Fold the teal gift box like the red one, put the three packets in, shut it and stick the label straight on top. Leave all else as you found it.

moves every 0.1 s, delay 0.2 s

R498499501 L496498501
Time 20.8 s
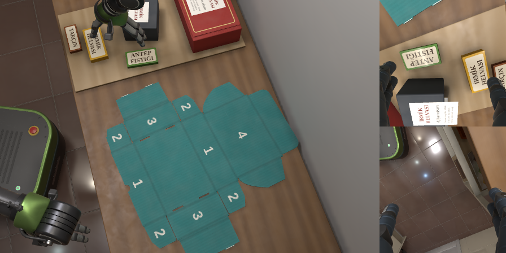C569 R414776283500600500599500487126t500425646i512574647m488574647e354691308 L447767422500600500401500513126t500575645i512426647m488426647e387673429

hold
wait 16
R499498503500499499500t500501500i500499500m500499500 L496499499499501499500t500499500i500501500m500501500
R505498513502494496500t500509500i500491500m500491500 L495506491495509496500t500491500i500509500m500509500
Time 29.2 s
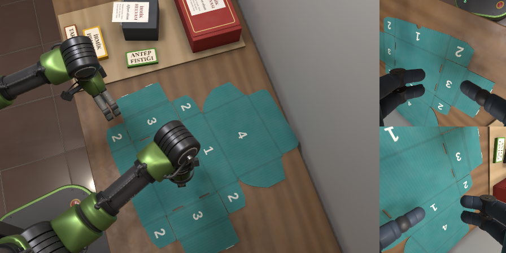C569 R492762330494587550489450586045t500469629i512530631m488530631e426713263 L444765362527588462449547572045t500531629i512470631m488470631e356718344

R500529499e501524500 L499529499e501525500
R499531500e500526500 L499531500e500526500
R499527500e500526500 L499528500e501526500
R498526500e501526500 L499526500e501526500
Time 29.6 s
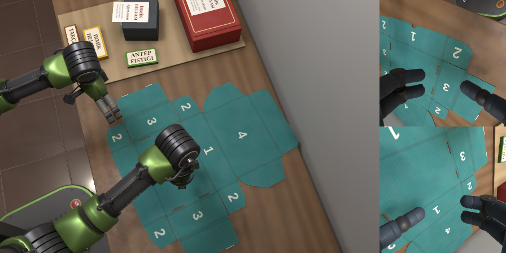C569 R492768330494587550489450586045t500469629i512530631m488530631e426719263 L444772362527588462449547572045t500531629i512470631m488470631e356723344

R499525499e501526501 L499525499e501526500
R499525499e501526501 L499525499e501526500
R499521499e501526501 L499521499e502526500
R499513499e501520501 L499513499e502521501
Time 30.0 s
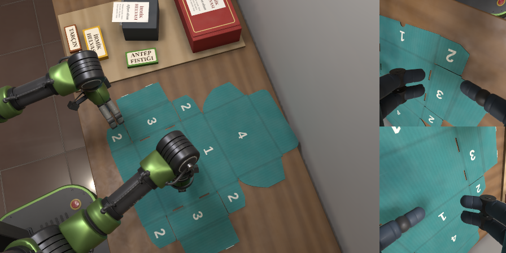C569 R492778330494587550489450586045t500469629i512530631m488530631e426728263 L444782362527588462449547572045t500531629i512470631m488470631e356733344

hold
hold
hold
hold
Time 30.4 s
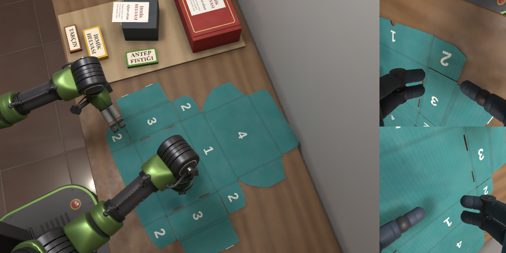C569 R492784330494587550489450586045t500469629i512530631m488530631e426735263 L444787362527588462449547572045t500531629i512470631m488470631e356740344

R499502500 L500502500
R499508500 L499510501
R499515501 L499518501
R498520500 L499517501
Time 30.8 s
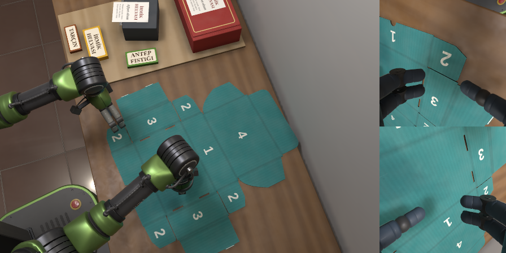C569 R492784330494587550489450586045t500469629i512530631m488530631e426735263 L444788362527588462449547572045t500531629i512470631m488470631e356740344

R498522500 L499509500
R498522500500500500500
R499522499
R499520499
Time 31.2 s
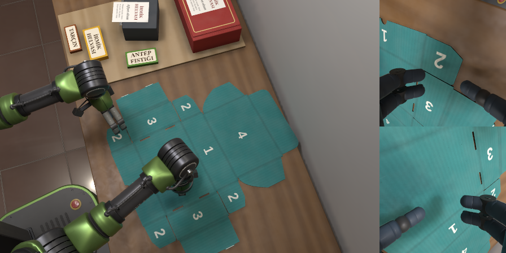C569 R492791330494587550489450586045t500469629i512530631m488530631e426735263 L444793362527588462449547572045t500531629i512470631m488470631e356740344

R499518499
R499515500
R499515500t500497502
R499513501t500494504
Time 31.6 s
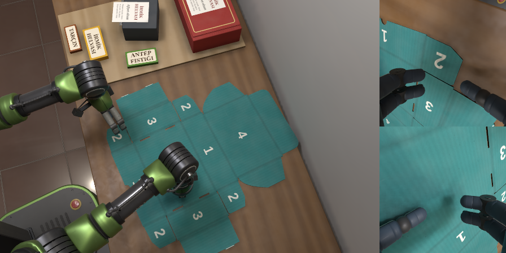C569 R492798330494587549489450586042t500472627i512530631m488530631e426735263 L444792362527588462449547572045t500531629i512470631m488470631e356740344

Rt500491506
R498510503t500489507
Rt500487508
Rt500485509
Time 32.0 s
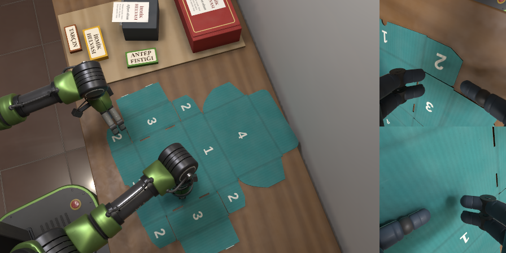C569 R492799329495587548489451587037t500476624i512530631m488530631e427735264 L444792362527588462449547572045t500531629i512470631m488470631e356740344

Rt500483510
Rt500482510
Rt500481510 L501501501
Rt500479509 L503501502
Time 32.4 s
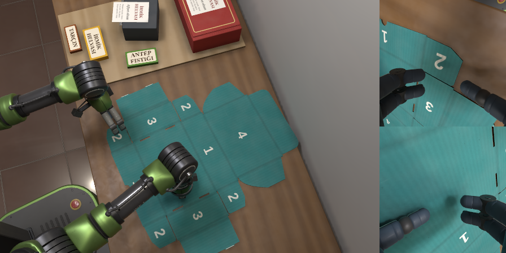C569 R492798330495588548489452587039t500475626i512530631m488530631e427735264 L444792362527588462449547572045t500531629i512470631m488470631e356740344

Rt500478509
Rt500478508
Rt500477508
L501501501
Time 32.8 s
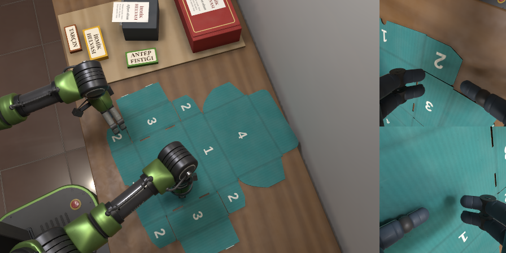C569 R492798330495588548489452587040t500474627i512530631m488530631e427735264 L444793362527588462449547572045t500531629i512470631m488470631e357740344

Rt500477508
Rt500476508 L501502501
Rt500476507 L501505501
L502510500
Rt500475507 L503514497
L505515494
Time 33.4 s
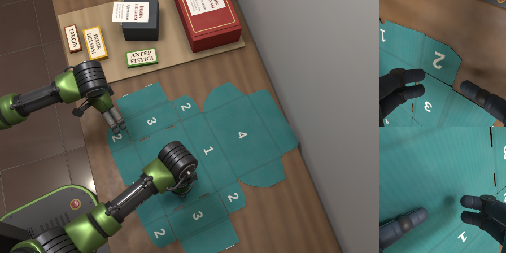C569 R492798330495588548489452587041t500473627i512530631m488530631e427735264 L444794362527588462449547572045t500531629i512470631m488470631e357740344

L505512492
L506507492
Rt500475507 L505504491
L505501491t500502501
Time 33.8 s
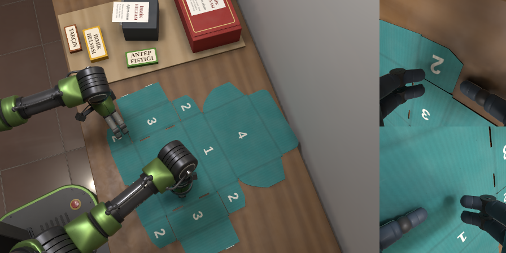C569 R492798330495588548489452587042t500472627i512530631m488530631e427735264 L445798360527588462449547572044t500530629i512470631m488470631e357740344

L504496493
L503490495499500500500t500503502
L503485496
L504481495
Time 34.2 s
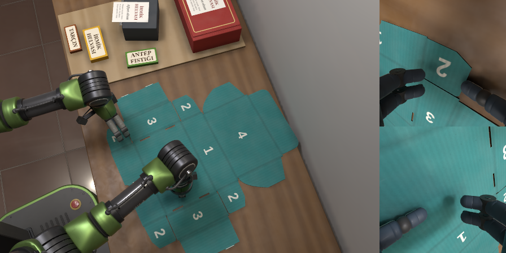C569 R492798330495588548489452587042t500472627i512530631m488530631e427735264 L446797358527589463449546572046t500533629i512470631m488470631e358740344

L505478492t500497500
L507477488t500496499
L508478484t500494499
Rt500475507 L508481485
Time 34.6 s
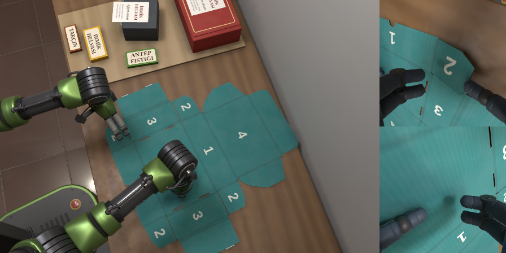C569 R492798330495588548489452587042t500471627i512530631m488530631e427735264 L447790357528588462449547572050t500536631i512470631m488470631e358740344

L503486496t500492499
L497496509498500499500t500492499
L490514523495500497500t500495499
L488529528493500495500t500501500
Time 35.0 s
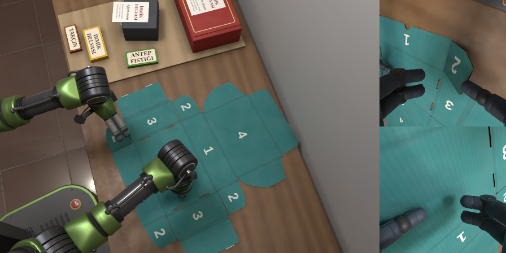C569 R492797330495588548489452587043t500471627i512530631m488530631e427735264 L448784354527589462449546572044t500531630i512470631m488470631e360740344

L492536519491500494500t500503500
L500532505492499494500
L506521491495499496500
L509509484
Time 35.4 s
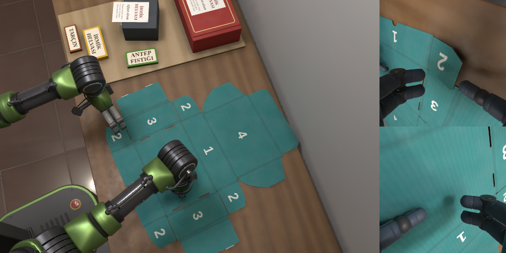C569 R492797330495588548489452587043t500471627i512530631m488530631e427735264 L445793361532583455452556568044t500530629i512470631m488470631e356740344

L509497484500499500500
L509488486500498500500
L510480486500497500500
L511477483500497500500
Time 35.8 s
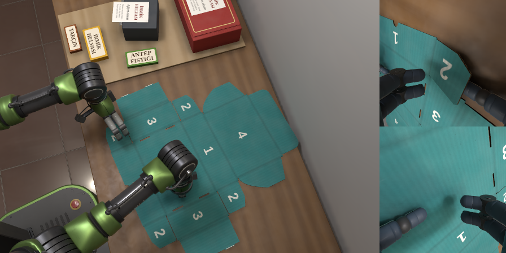C569 R492797330495588548489452587042t500471627i512530631m488530631e427735264 L447795356535581453453559566045t500531629i512470631m488470631e355740343

Rt500475506 L512476479500497500500
L514478476499497501500
L515483472499497501500
L517489470500497501500
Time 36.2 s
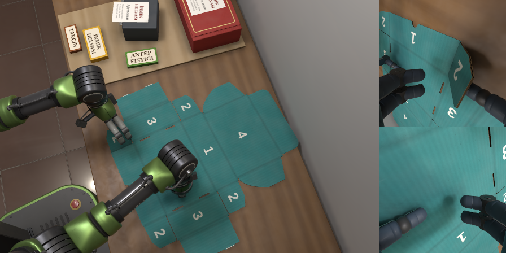C569 R492797330495588548489452587043t500471627i512530631m488530631e427735264 L451787350537581454450559564045t500532629i512470631m488470631e356740343

L517496470501497501500
L517503470502496501500
L516509472502496502500
L515514474502496502500
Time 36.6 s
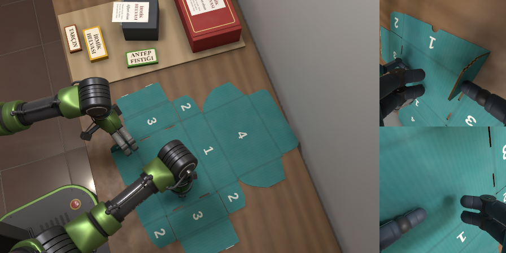C569 R492797330495588548489452587043t500471627i512530631m488530631e427735264 L456784340538582456447558562046t500532630i512470631m488470631e360740343

L513518478501496502500
L511521481501497502500
L509522486501497501500
L507521490501497501500
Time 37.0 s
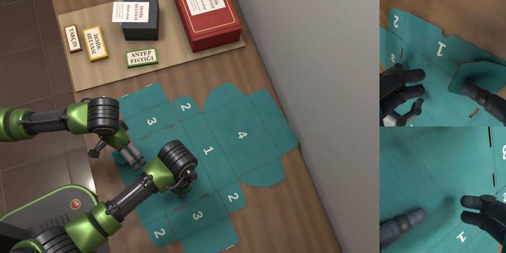C569 R492797330495588548489452587043t500471627i512530631m488530631e427735264 L460788332538584460443555561045t500532629i512470631m488470631e364739342

L505518494
L504513496500499501500
Rt500476507 L503509498
L502504499t500503503
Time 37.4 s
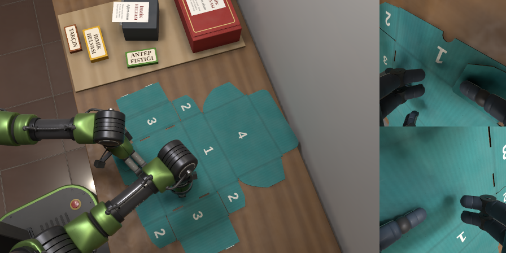C569 R492797330495588548489452587043t500471627i512530631m488530631e427735264 L462795328538585463440553560043t500530628i512470631m488470631e366739342

L501494502499501499500
L498483506498502498500t500505504
L494471514498504498500
Rt500476507 L489464523497505498500
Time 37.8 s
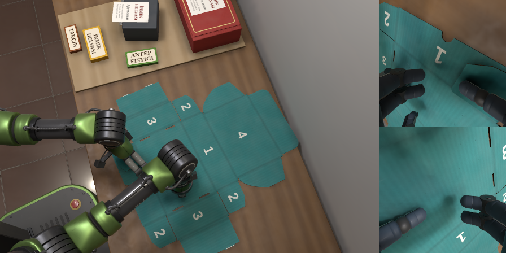C569 R492797330495588548489452587043t500471627i512530631m488530631e427735264 L462794328538585462440553560044t500530629i512470631m488470631e366739342

L484464532497505498500t500502501
L483470534497505498500t500500499
L489481524t500499499
L495492512
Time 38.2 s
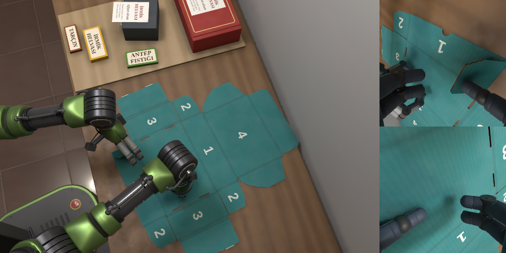C569 R492798330495588548489452587042t500471627i512530631m488530631e427735264 L458782337538582457445557561047t500533631i512470631m488470631e363740343

Lt500499499
hold
L502501500
hold
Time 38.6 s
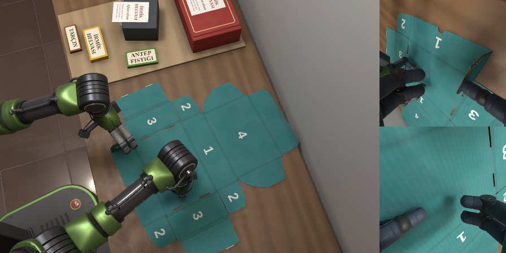C569 R492798330495588548489452587042t500471627i512530631m488530631e427735264 L455778341538581456447558562046t500532630i512470631m488470631e361740343

hold
L503501500
L503502499
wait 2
L502501500
hold
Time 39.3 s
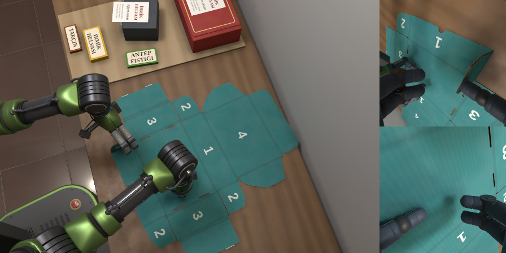C569 R492798330495588548489452587042t500471627i512530631m488530631e427735264 L456778341537581456447558562045t500532629i512470631m488470631e361740344

L502501501
L508498510502501500500
L516495524504502501500
L530499540505502504500
L542507551504501507500
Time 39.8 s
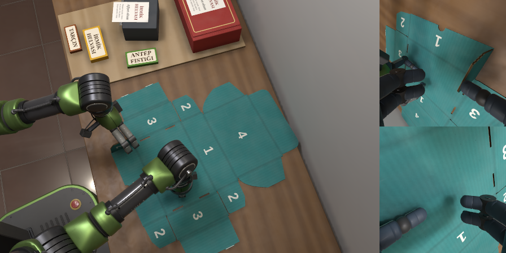C569 R492797330495588548489452587042t500471627i512530631m488530631e427735264 L457778343537582456448557563045t500532629i512470631m488470631e362740344

L550517557503501508500
L552523559503502507500
L552527558503503504500
L552528557503504502500
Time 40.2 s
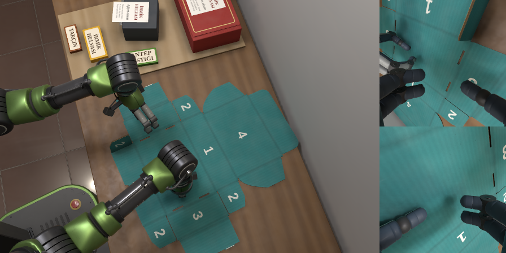C569 R492798330495588548489452587042t500471627i512530631m488530631e427735264 L468780357531586459445552566045t500532629i512470631m488470631e379736349

L549529553503503500500
L546528548504503498500
L534526532
L521522513
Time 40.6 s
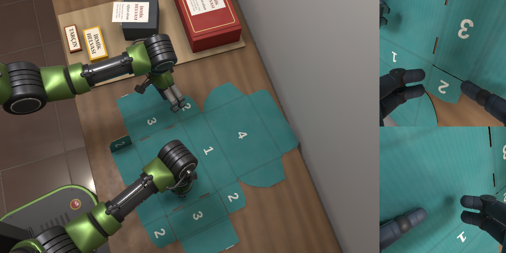C569 R492798330495588548489452587042t500471627i512530631m488530631e427735264 L488791379526588460447548570045t500532629i512470631m488470631e401725359

L510517498
L506511492501500499500
L506505491
L505504490t500501501
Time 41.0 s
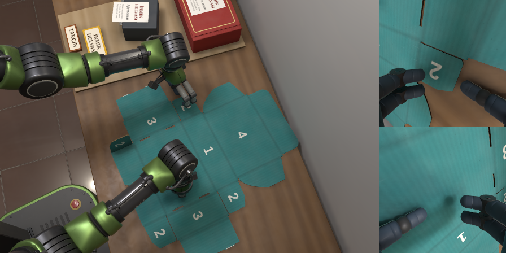C569 R492798330495588548489452587042t500471627i512530631m488530631e427735264 L495798385527588461448547572045t500531629i512470631m488470631e413714365

L504500491
L503494493t500502502
L502489494
L503484494
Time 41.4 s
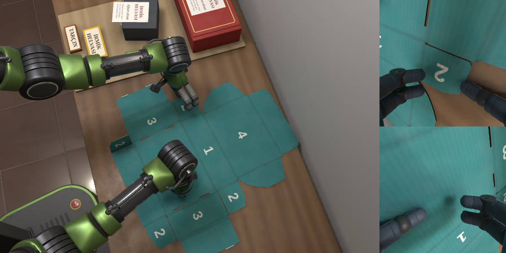C569 R492798330495588548489452587042t500471627i512530631m488530631e427735264 L497798383527589462449547572045t500531629i512470631m488470631e414714364

L504480491
L506477488
L507478485t500495499
L509480482
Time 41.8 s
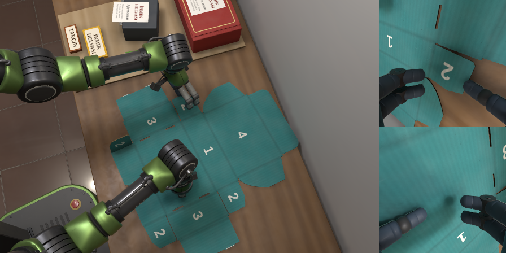C569 R492798330495588548489452587042t500471627i512530631m488530631e427735264 L497793381527589462449547572049t500536631i512470631m488470631e412716363

L505484489t500492498
L500490500t500492498
L493505515497500498500t500493499
L488522527494500496500t500498500
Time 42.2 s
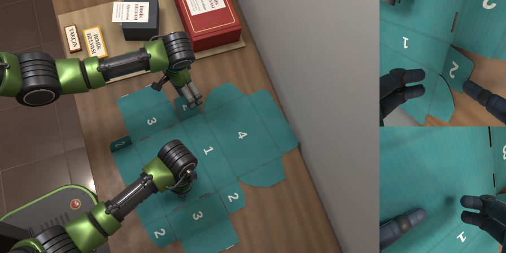C569 R492798330495588548489452587043t500471627i512530631m488530631e427735264 L499784378527589463449546572046t500533630i512470631m488470631e412716361

L489534524491499494500t500502501
L495536512490499493500
Rt500475507 L503527497493500495500t500503500
L508515487497500497500
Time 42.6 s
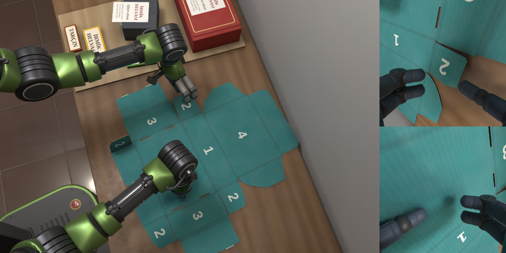C569 R492798330495588548489452587042t500471627i512530631m488530631e427735264 L496790384530585457451552569042t500529629i512470631m488470631e409717365

L510502483499499499500
L508493485500498500500
L508484486500497500500
L509478484500497500500
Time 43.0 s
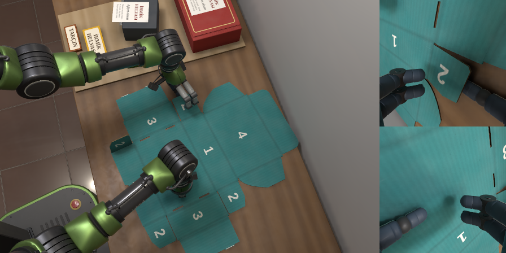C569 R492798330495588548489452587042t500471627i512530631m488530631e427735264 L498796381534581452453559565045t500532629i512470631m488470631e410716366

L511476480500497500500
L513476477500497500500t500499500
L514481474500497500500
L516486471500497500500
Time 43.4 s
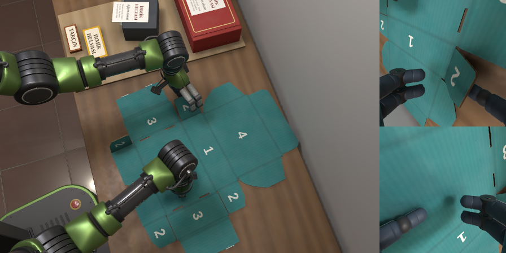C569 R492798330495588548489452587042t500471627i512530631m488530631e427735264 L501788375536581454450559564046t500532629i512470631m488470631e409718363

L516493470501497501500
L517499469501496502500
Rt500474507 L516506470502496502500t500498500
Rt500474506 L515511473502496502500
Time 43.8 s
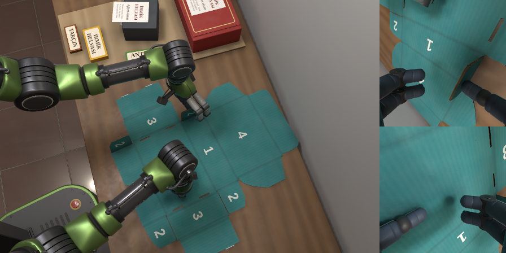C569 R492798330495588548489452587042t500471627i512530631m488530631e427735264 L505784367538581455448558562046t500532629i512470631m488470631e411718358

L513516476502496502500
L512520479501496502500
L509522484501497501500
L507522488501497501500
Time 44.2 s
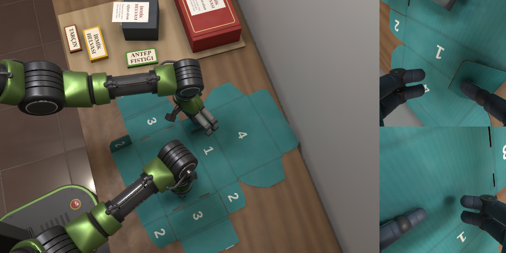C569 R492798330495588548489452587043t500471627i512530631m488530631e427735264 L510787357538583459444556561045t500531630i512470631m488470631e416714354

L505520492501498501500
L504516495501498501500
L503511497t500501500
hold
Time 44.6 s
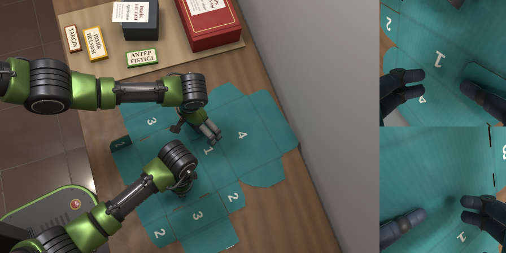C569 R492798330495588548489452587043t500471627i512530631m488530631e427735264 L513794352538584462440554560043t500529629i512470631m488470631e422708352

Rt500476507 L501500500t500505504
L498489503499502499500t500507504
L495478510498504498500t500507504
L490467518497505497500t500505502
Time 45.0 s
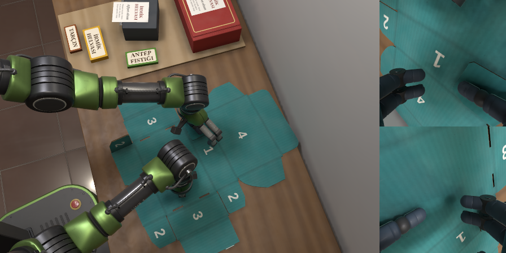C569 R492797331495588548488452587043t500470627i512530631m488530631e427735264 L513795352538585463440553560042t500528628i512470631m488470631e424705352

L485463528497505497500
L481465535497505498500t500501500
L484474530498504499500t500498499
L491486518
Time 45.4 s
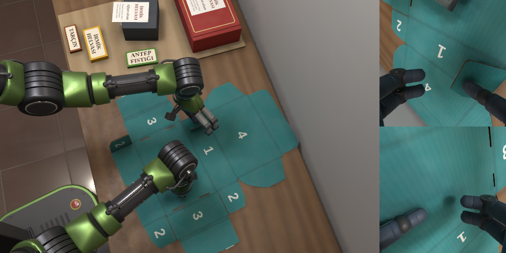C569 R492798330495588548489452587042t500471627i512530631m488530631e427735264 L510785357538583459444556561048t500534631i512470631m488470631e415715354

L498496507499501500500t500497499
hold
hold
hold
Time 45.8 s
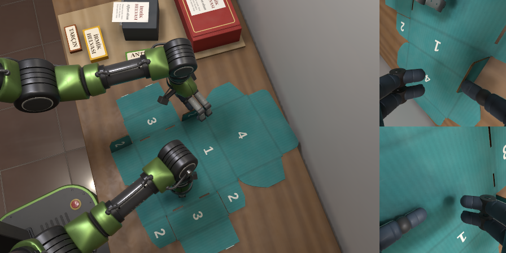C569 R492798330495588548489452587042t500471627i512530631m488530631e427735264 L506779365538582456447558562046t500532630i512470631m488470631e411718357

hold
hold
L500500500
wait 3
R498497493502499502500 L493500489502499502500
R497481484500499503500 L486500477505497504500
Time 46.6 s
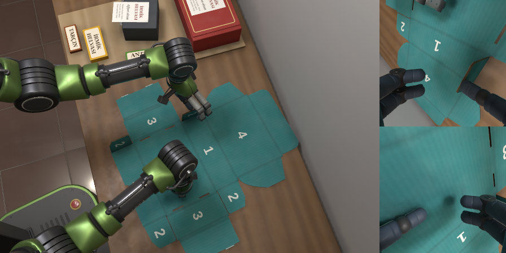C569 R492798330495588548489452587042t500471627i512530631m488530631e427735264 L506778365538582456447558562045t500532630i512470631m488470631e411718357

R494478460497498506500 L479506463505497505500
R491481437494498507500t500485502 L475513453504497504500
R488487422494497506500t500504498 L472521448503498503500
R488492418496495503500t500513496 L473527449
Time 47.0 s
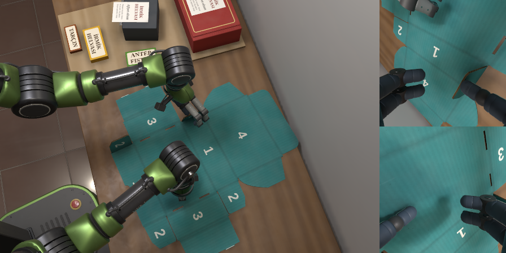C569 R491793326491588546489453588060t500454634i512531631m488531631e425736262 L502779359536585460443553563045t500532630i512470631m488470631e407722353

R488499418499493498500t500514495 L476529454501499500500
R490505422502491495500t500510497 L480529461
R490512435504492494500t500505498 L487526474
R491515452505494495500 L493524487
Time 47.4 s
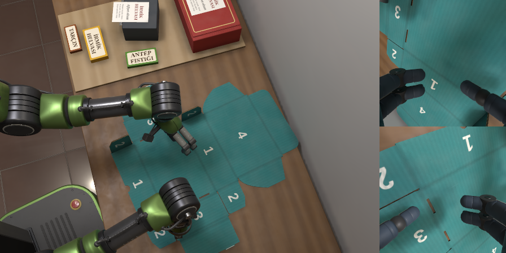C569 R487790298485590541487457589051t500463631i512531631m488531631e417739251 L493788342534587464441550563045t500531630i512470631m488470631e398728345

R493512472 L497521497
L499519500
L499516501500500500500
L499517500t500503502
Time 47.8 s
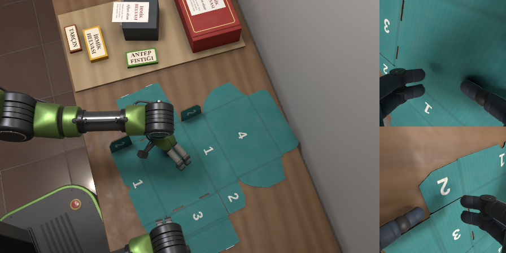C569 R485794280487588545478453586046t500468629i512530631m488531631e405740245 L490795335535587464440550563045t500531630i512470631m488470631e395730343

R500501500500500500500 L500515499t500507504
Lt500510506
Lt500513508
Lt500515509
